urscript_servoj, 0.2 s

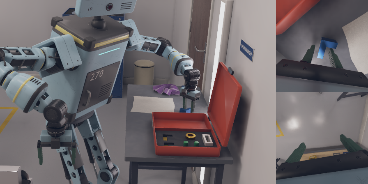R joints 43 107 -54 124 -92 59 -105, 275 -502 117, -1 -1 -100, 78 62 -1, 110. L joints 47 76 -51 107 -109 74 -74, 377 448 28, 0 -1 -100, -97 22 0, 44. Torso joints 471. Base. Camera 1173 -1378 887, -50 79 -36, 84 54 4
servoj([0.7569, 1.8669, -0.9422, 2.1633, -1.6097, 1.0351, -1.8356]) # right
rq_move(0) # right
servoj([0.8263, 1.3190, -0.8922, 1.8723, -1.8951, 1.2957, -1.2832]) # left
rq_move(152) # left
set_torso([0.471])
set_base([0.000, 0.000, 0.0000])

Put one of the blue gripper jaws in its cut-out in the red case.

servoj([0.8256, 1.3191, -0.8914, 1.8727, -1.8953, 1.2958, -1.2743]) # left
rq_move(245) # left
